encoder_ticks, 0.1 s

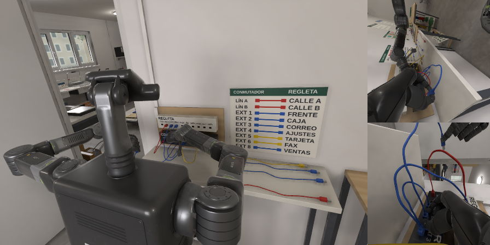R joints 82 0 -79 65 54 -37 -37, 640 179 938, 75 7 -65, -6 100 4, 7, tips 14 31 124, 15 62 125, 7 43 74, -10 40 66, -21 39 60. L joints 100 89 -95 113 119 -44 -92, 460 344 965, 64 0 -77, 0 100 0, 2, tips 15 -36 124, 15 -61 126, 7 -44 66, -10 -42 59, -21 -41 53. Torso joints 246. Base. Camera -256 -303 1456, 84 40 -36, 39 -92 -10
2982,2045,1153,2783,2658,1630,1622,7,14,31,124,15,62,125,7,43,74,-10,40,66,-21,39,60,3188,3059,967,3332,3403,1542,1002,2,15,-36,124,15,-61,126,7,-44,66,-10,-42,59,-21,-41,53,246,0,0,2048

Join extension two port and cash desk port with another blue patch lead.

2985,2046,1154,2785,2663,1625,1621,14,14,27,125,14,66,126,7,43,74,-10,40,66,-21,39,60,3188,3059,967,3332,3403,1542,1002,0,15,-43,122,16,-54,124,7,-44,66,-10,-42,58,-21,-41,53,246,0,0,2048
